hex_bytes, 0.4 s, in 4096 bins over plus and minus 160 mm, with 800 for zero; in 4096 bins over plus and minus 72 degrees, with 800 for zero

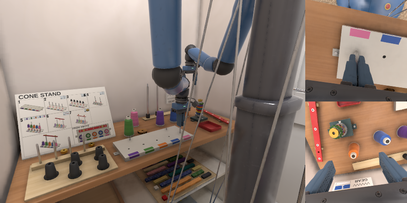R 253 167 1126, 0 100 0, -85 0 -52, 94. L 153 348 842, 0 100 0, -85 0 -53, 7. Base. Camera 424, 0 25 97, 100 0 0

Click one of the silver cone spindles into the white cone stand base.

8008008008008008000008047F88008027FC7FFB47800800800
